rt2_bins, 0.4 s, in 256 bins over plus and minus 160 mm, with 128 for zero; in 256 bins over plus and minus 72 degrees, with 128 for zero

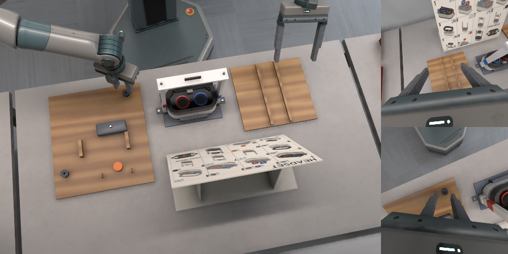R 510 -275 63, -1 1 -100, 65 76 0, 41. L 666 256 222, 55 -18 -82, -30 -95 0, 105. Camera 1052 -258 1218, -27 12 -95, 35 94 2

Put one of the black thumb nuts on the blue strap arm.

0 128 128 122 128 128 128 174 128 128 128 128 128 128 46
